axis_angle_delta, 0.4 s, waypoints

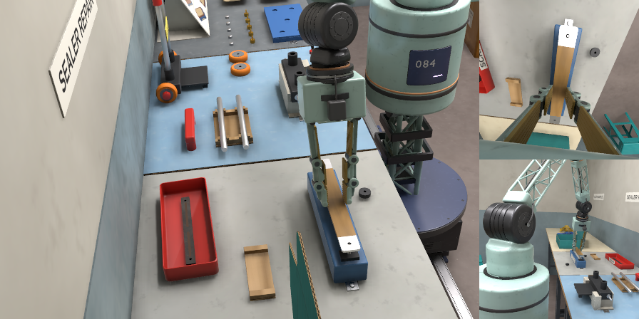R 740 -420 909, 30 0 -95, 1 100 0, 35. Camera 1638 -638 1684, -80 3 -59, 9 99 -8

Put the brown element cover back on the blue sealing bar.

position: 0.0 0.1 -0.6; rotation: -0.06 0.62 0.78 0.7; gripper: 2.4
